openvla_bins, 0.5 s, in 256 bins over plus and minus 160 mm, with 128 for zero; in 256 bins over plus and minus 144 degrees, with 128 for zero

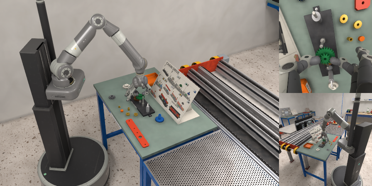R 4 15 2082, 0 80 61, -98 14 -17, 26, tips 0 -27 158, 30 100 174, 0 23 160, -30 100 174. Base. Camera 1352, 0 -80 -60

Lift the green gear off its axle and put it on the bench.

85 79 99 128 128 128 19 128 128 128 128 125 129 128 128 128 128 128 128 128 128 128
